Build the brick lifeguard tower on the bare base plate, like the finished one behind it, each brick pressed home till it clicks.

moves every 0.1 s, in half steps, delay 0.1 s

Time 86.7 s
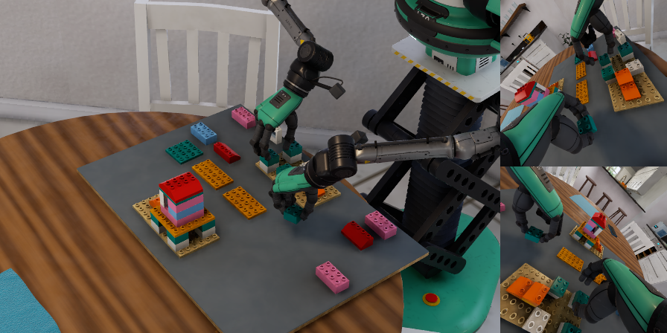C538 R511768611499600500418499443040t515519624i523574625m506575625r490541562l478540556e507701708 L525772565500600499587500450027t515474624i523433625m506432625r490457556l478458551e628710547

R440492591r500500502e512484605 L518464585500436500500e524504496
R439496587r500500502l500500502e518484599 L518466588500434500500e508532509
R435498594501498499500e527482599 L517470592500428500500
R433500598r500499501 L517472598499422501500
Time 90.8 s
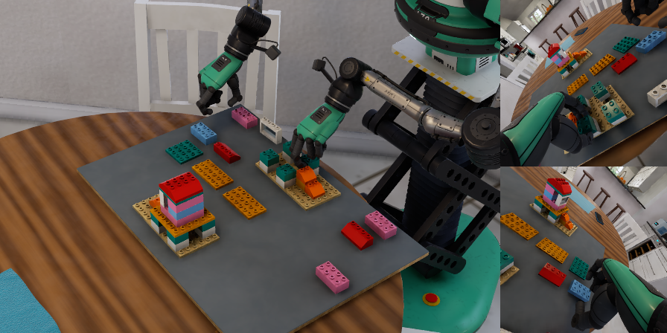C538 R483769639500600501420501440027t516518607i516574608m507544574r490540566l478539560e512697735 L533775606500600500581500559027t515474624i523433625m506432625r490457556l478458551e614727560

R495510441t501506499i501496499m500500499r500500499l501500499 Lt502487497i500506499m500505499
R497512442500498500500t500502500i500499500m499500500r500500501l501500500 L503502497t502486497
R494510442t500502499i500496499m500500499r500500499l500500499 L504502499t502475492i498512497m499510496r500501500l500500501
R494510442t500499500i500501500m500500501r500500501l500500501 L504502501t504465486i497517494m499516493
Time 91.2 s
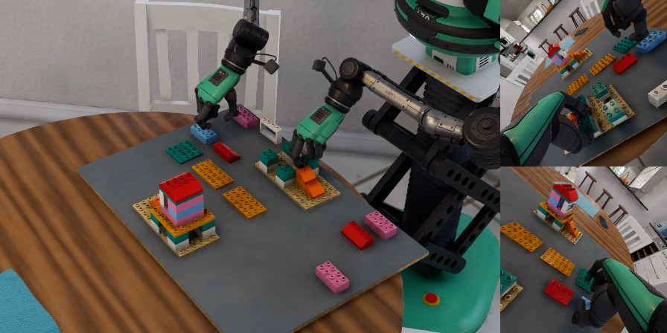C538 R482772627501600502421501439022t516521606i517572607m506544574r490540566l479539559e509699723 L533775606499600500581501559027t516474624i524433626m506432625r490457556l478458551e615727559

R495510443499498501500 L501504501t503467487
R497510448 L500506500i498518494r500499499l501500500
R497508453500498500500 L500518500
R495508460500498500500 L501532499t504469488i499517495m500515494l500500499
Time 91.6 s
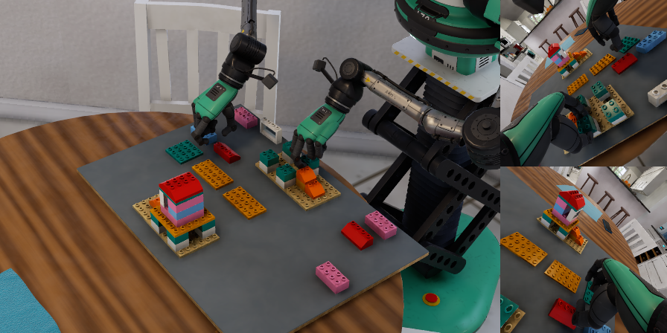C538 R481774616501600501421501438023t516521606i517573607m506544575r490540566l479539560e507701712 L533776606499600500581501559026t515473624i523433625m506433625r490457556l478458551e615727560

R496508467e498500469 L501532499t504470489i498516495m500514495
R498510474 L501530499t503470490i498515496m499513496
R495506480 Lt503471490
R496506487
